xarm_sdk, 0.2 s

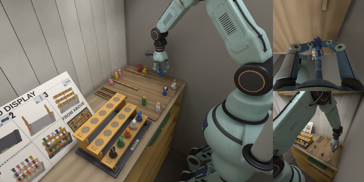R 440 -218 100, -10 -6 -99, -43 -90 10, 16, tips 0 -16 146, 14 8 146, -14 8 146. Base. Camera 118 630 643, 40 -67 -62, -86 -51 0
arm.set_servo_cartesian([440.4, -218.4, 100.2, 174.2, 3.8, -26.0])
arm.set_gripper_position(97)
arm.move_thumb(0.0, -16.1, 146.0)
arm.move_index(14.2, 8.1, 146.0)
arm.move_middle(-13.8, 8.0, 146.0)
base.move(0.0, 0.0, 0.0)

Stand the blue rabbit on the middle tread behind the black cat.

arm.set_servo_cartesian([438.8, -165.9, 108.0, 175.7, 4.3, -13.5])
arm.set_gripper_position(7)
arm.move_thumb(0.0, -7.1, 142.1)
arm.move_index(1.9, 0.6, 138.7)
arm.move_middle(-0.6, 1.2, 138.7)
base.move(-0.1, 0.0, 0.0)
